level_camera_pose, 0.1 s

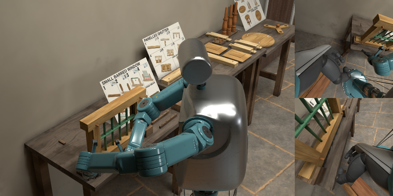R -158 1311 1498, -75 65 14, 56 50 66, 24, tips 17 20 107, 17 75 108, 6 44 74. L -170 1097 1223, 63 59 51, 76 -59 -26, 9, tips 18 -30 106, 18 -64 108, 6 -44 74. Base. Camera 1387, 0 52 85, 100 0 0
R460828624425565514556550566024t500500500i500500500m500500500 L457774556563559551576441474009t500500500i500500500m500500500 B500500500

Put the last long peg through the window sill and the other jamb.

done
